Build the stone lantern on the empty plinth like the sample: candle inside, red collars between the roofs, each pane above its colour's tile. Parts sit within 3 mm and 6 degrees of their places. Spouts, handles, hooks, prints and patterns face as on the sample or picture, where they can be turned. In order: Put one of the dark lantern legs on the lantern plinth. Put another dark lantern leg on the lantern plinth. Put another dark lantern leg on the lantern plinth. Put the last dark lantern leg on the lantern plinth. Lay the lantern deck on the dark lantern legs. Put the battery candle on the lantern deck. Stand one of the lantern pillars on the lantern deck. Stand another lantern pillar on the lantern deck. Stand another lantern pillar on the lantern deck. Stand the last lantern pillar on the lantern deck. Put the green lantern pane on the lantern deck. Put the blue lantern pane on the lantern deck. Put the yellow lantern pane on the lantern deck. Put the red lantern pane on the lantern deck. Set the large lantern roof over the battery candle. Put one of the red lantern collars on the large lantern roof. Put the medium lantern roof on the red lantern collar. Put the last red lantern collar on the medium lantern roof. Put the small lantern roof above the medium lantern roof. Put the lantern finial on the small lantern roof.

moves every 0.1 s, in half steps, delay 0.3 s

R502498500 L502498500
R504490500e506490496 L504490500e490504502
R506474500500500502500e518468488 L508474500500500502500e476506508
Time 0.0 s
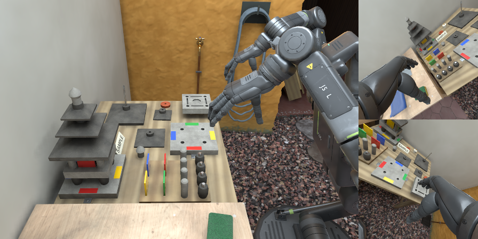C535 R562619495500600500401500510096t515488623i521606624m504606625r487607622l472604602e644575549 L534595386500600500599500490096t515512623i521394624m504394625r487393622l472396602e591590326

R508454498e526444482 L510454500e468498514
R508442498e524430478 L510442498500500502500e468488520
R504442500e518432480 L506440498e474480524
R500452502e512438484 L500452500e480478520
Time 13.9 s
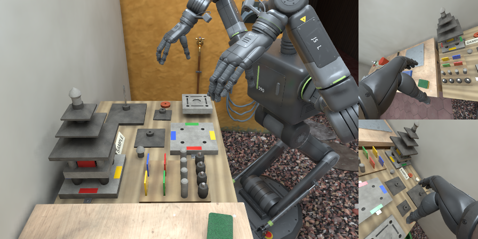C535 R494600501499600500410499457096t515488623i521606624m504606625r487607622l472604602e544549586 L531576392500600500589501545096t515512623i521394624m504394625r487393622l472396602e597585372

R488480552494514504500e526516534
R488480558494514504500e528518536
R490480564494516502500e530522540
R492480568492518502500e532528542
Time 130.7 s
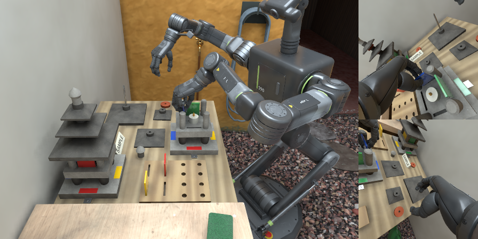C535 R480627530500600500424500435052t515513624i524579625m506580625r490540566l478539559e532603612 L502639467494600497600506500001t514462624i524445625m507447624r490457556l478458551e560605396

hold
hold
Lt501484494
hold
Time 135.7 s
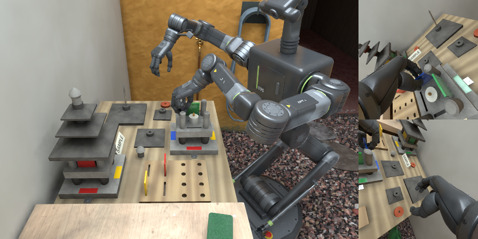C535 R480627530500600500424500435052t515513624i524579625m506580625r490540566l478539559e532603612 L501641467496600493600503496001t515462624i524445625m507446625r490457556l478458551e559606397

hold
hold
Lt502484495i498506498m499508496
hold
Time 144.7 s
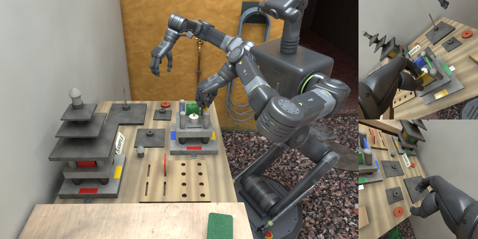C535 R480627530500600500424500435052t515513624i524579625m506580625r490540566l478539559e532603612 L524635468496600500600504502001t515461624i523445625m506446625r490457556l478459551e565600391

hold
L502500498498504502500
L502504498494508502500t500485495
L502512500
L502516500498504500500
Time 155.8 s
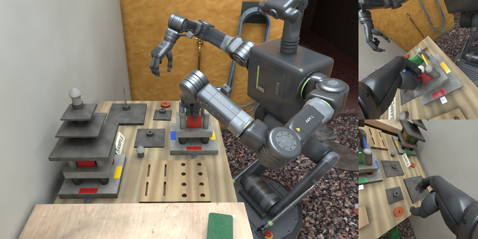C535 R480627530500600500424500435052t515513624i524579625m506580625r490540566l478539559e532604612 L513640456500600504500504400001t515461625i524445625m506445626r489457555l478458550e567622388

hold
hold
hold
hold
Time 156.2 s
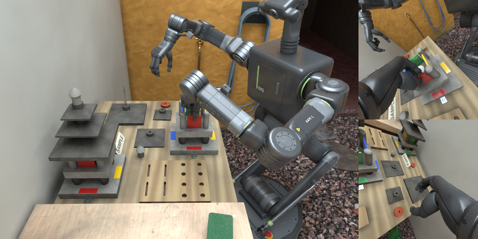C535 R480627530500600500424500435052t515513624i524579625m506580625r490540566l478539559e532604612 L513640456500600504500504400001t515461625i524445625m506445626r489457555l478458550e567622388

hold
hold
hold
hold
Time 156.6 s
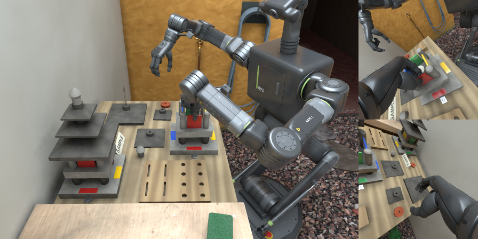C535 R480627530500600500424500435052t515513624i524579625m506580625r490540566l478539559e532604612 L513640456500600504500504400001t515461625i524445625m506445626r489457555l478458550e567622388

hold
hold
hold
hold
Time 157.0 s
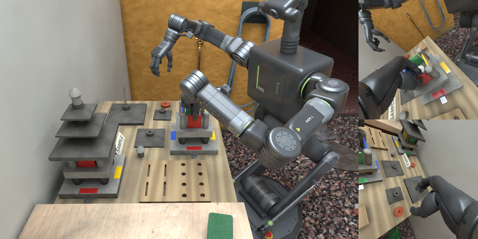C535 R480627530500600500424500435052t515513624i524579625m506580625r490540566l478539559e532604612 L513640456500600504500504400001t515461625i524445625m506445626r489457555l478458550e567622388

hold
hold
hold
hold
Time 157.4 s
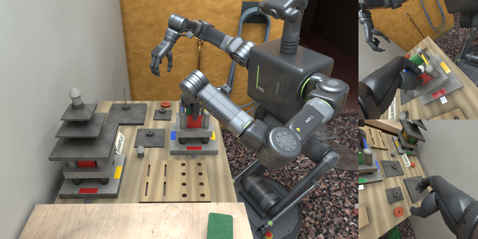C535 R480627530500600500424500435052t515513624i524579625m506580625r490540566l478539559e532604612 L513640456500600504500504400001t515461625i524445625m506445626r489457555l478458550e567622388

hold
hold
hold
hold
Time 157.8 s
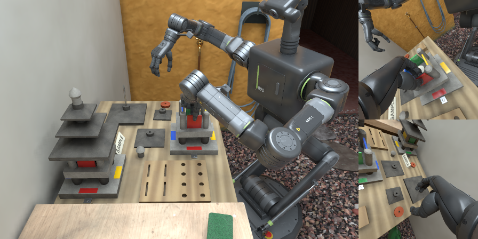C535 R480627530500600500424500435052t515513624i524579625m506580625r490540566l478539559e532604612 L513640456500600504500504400001t515461625i524445625m506445626r489457555l478458550e567622388

hold
hold
hold
hold
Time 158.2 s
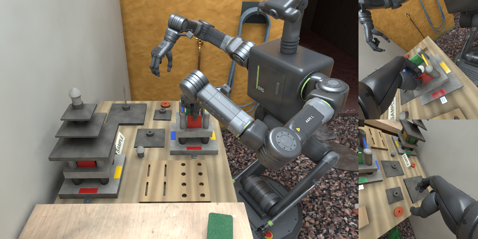C535 R480627530500600500424500435052t515513624i524579625m506580625r490540566l478539559e532604612 L513640456500600504500504400001t515461625i524445625m506445626r489457555l478458550e567622388

hold
hold
hold
hold
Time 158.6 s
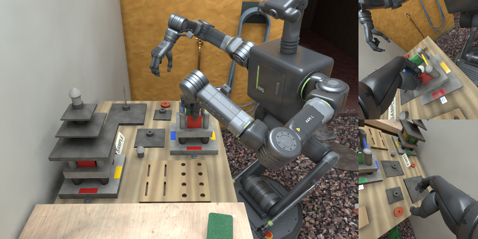C535 R480627530500600500424500435052t515513624i524579625m506580625r490540566l478539559e532604612 L513640456500600504500504400001t515461625i524445625m506445626r489457555l478458550e567622388

hold
hold
hold
hold
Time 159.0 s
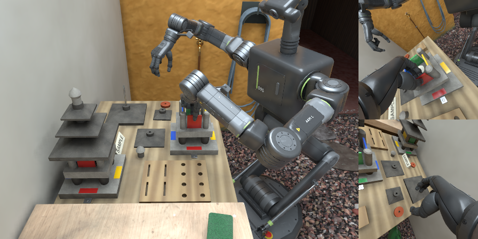C535 R480627530500600500424500435052t515513624i524579625m506580625r490540566l478539559e532604612 L513640456500600504500504400001t515461625i524445625m506445626r489457555l478458550e567622388

hold
hold
hold
hold
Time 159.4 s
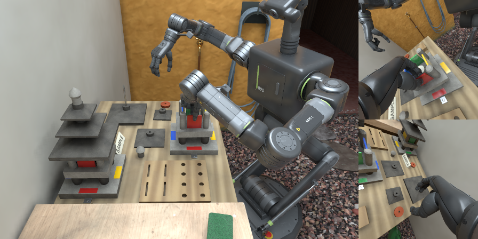C535 R480627530500600500424500435052t515513624i524579625m506580625r490540566l478539559e532604612 L513640456500600504500504400001t515461625i524445625m506445626r489457555l478458550e567622388

hold
hold
hold
hold
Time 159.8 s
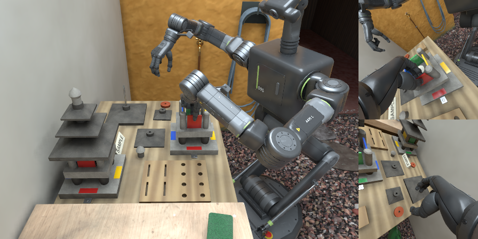C535 R480627530500600500424500435052t515513624i524579625m506580625r490540566l478539559e532604612 L513640456500600504500504400001t515461625i524445625m506445626r489457555l478458550e567622388

hold
hold
hold
hold
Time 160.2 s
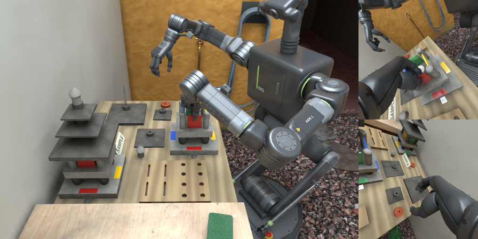C535 R480627530500600500424500435052t515513624i524579625m506580625r490540566l478539559e532604612 L513640456500600504500504400001t515461625i524445625m506445626r489457555l478458550e567622388

hold
Li498509497m500508497
hold
hold
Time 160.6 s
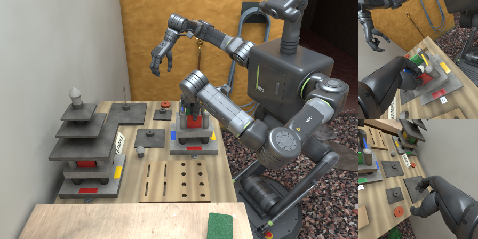C535 R480627530500600500424500435052t515513624i524579625m506580625r490540566l478539559e532604612 L513640456500600504500504400001t515461625i524445625m506445626r489457555l478458550e567622388

hold
hold
hold
hold
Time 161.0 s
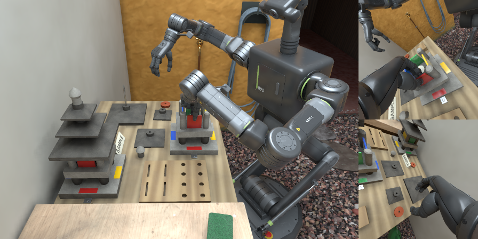C535 R480627530500600500424500435052t515513624i524579625m506580625r490540566l478539559e532604612 L513640456500600504500504400001t515461625i523445625m507445626r489457555l478458550e567622388

hold
R500496498t500501500m500499500
R490490496498500498500 Lt500492497i499504498m499504498
R472484492496500496500 L502498498t500501500i500499500m500499500
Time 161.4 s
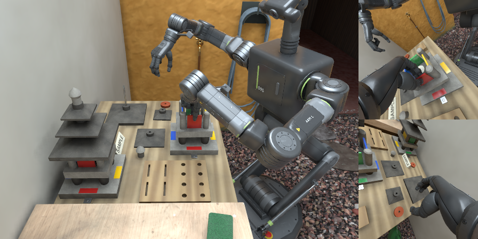C535 R480627530500600500424500435052t515513624i524579625m506580625r490540566l478539559e532604612 L513640456500600504500504400001t515461625i523445626m507445626r489457555l478458550e567622388

R448478486492502494500
R426476480488502492500 Lt500501500i500498500m500498500
R410478475486504490500 L502498500t500502500i500498500m500498500
R402484473486504490500 Lt500503500i500497500m500497500
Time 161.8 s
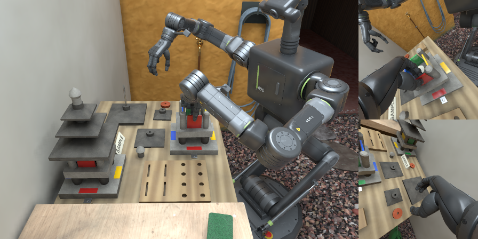C535 R476625529502600498424501435051t515514624i524579625m506579625r490540566l478539559e531602611 L513640456500600504500504400003t515462625i523444625m507444626r489457555l478458550e567622388

R398494471486504490500e452460444 L502494500t500508499i500492500m500492499r500501502l500501501
R398506471484502490500e450466438 L502486500i500494500m500493499r500502506l501502505
R406520471484504490500e450484438 L504472500t500505500i500496500m500496500r500501505l501503505
R416534474486504490500 L504458500m500499500r500501507l501502506
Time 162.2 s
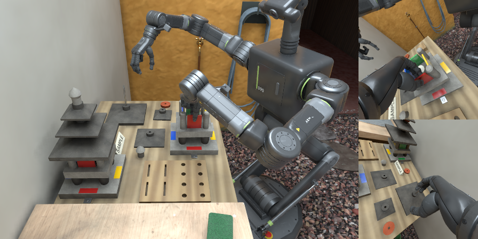C535 R457622524510599489423501436050t515514624i524579625m506579625r490540566l478539559e523594603 L513640456500600504500504400009t515465625i523441626m507441626r489457556l478458550e567622388

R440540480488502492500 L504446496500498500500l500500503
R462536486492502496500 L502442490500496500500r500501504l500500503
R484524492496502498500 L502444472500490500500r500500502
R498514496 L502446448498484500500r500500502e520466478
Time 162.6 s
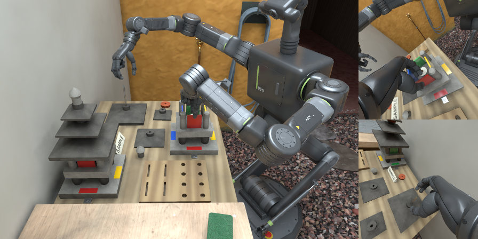C535 R439627518518596479422501438050t515514624i524579625m506579625r490540566l478539559e512590590 L513634456500600504500504400020t515471625i523436625m507436626r490459563l479461557e567619388

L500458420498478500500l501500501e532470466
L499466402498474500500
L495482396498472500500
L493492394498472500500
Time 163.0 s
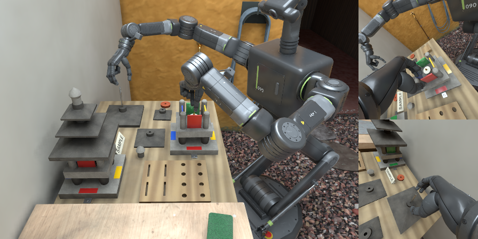C535 R435632516520595476421501438050t515514624i524579625m506579625r490540566l478539559e509593586 L513624449499600503508504400020t515471625i523436625m507436625r490460566l478461559e568613387

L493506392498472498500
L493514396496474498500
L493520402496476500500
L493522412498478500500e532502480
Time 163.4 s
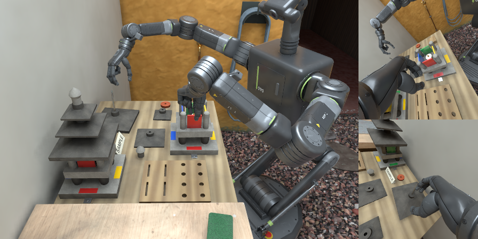C535 R435632516519595476421500438050t515514624i524579625m506579625r490540566l478539559e509593586 L511621428499600502528503404020t515471625i523436625m507436625r490460566l479461559e576610379

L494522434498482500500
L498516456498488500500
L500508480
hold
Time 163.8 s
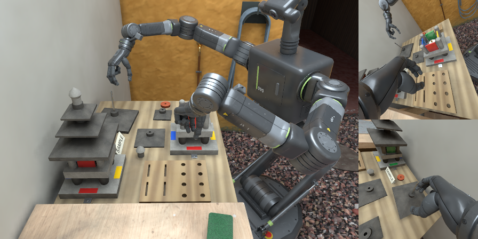C535 R435632516519595476421500438050t515514624i524579625m506579625r490540566l478539559e509593586 L509625409500600501543501410020t515471625i523436625m507436625r490460566l479461559e583612374

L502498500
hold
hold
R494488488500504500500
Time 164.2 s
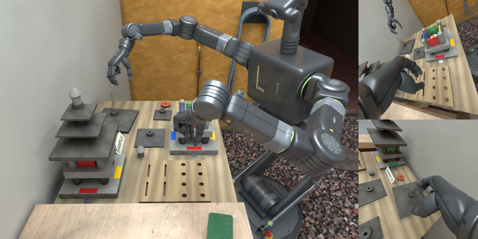C535 R435632516519595476421500438050t515514624i524579625m506579625r490540566l478539559e509593587 L509627405500600500546500411020t515471625i523436625m507436625r490460566l479461559e585612373

R482480474500508500500
R466476452500514502500
R456482440500516502500
R460496444500516500500e476486438
